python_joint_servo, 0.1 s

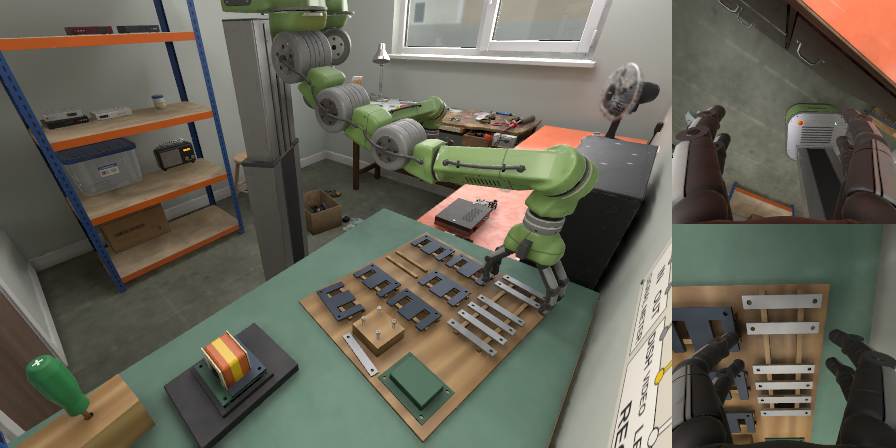R joints 30 51 7 40 138 122 149, 603 -497 911, 0 0 -100, 76 -66 0, 101, tips 18 -58 147, 18 59 147, -18 59 147, -18 -58 147. L joints 8 -25 66 63 47 -131 129, 450 251 846, 0 0 -100, 0 -100 0, 126, tips 18 74 147, 18 -74 147, -18 -74 147, -18 74 147. Torso joints 730. Base. Camera 349 -1036 1378, -19 82 -54, 98 21 -3
right.servo_j([0.521, 0.892, 0.129, 0.704, 2.405, 2.135, 2.598])
right.gripper.move(0.101)
right.move_thumb(0.018, -0.058, 0.147)
right.move_index(0.018, 0.059, 0.147)
right.move_middle(-0.018, 0.059, 0.147)
right.move_ring(-0.018, -0.058, 0.147)
left.servo_j([0.145, -0.438, 1.151, 1.100, 0.826, -2.279, 2.251])
left.gripper.move(0.126)
left.move_thumb(0.018, 0.074, 0.147)
left.move_index(0.018, -0.074, 0.147)
left.move_middle(-0.018, -0.074, 0.147)
left.move_ring(-0.018, 0.074, 0.147)
torso.move(0.730)
base.move(0.000, 0.000, 0.000)

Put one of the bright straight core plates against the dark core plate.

right.gripper.move(0.095)
right.move_thumb(0.018, -0.057, 0.147)
right.move_index(0.018, 0.055, 0.147)
right.move_middle(-0.018, 0.055, 0.147)
right.move_ring(-0.018, -0.055, 0.147)
